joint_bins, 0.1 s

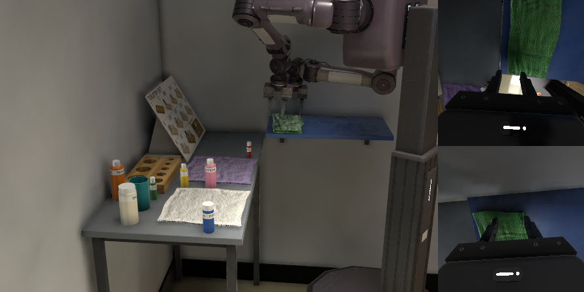R joints 10 9 -24 94 13 -95 67, 505 -162 116, 14 -15 -98, -83 -56 -3, 55. L joints 95 23 -122 105 -50 -12 113, 446 43 162, 18 -13 -98, -83 -56 -7, 40. Torso joints 869. Base. Camera -704 1630 688, 64 -70 -32, -74 -67 -2

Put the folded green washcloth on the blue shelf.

126 132 125 131 129 131 130 128 128 128 128 128 128 128 128 93 128 128 128 128
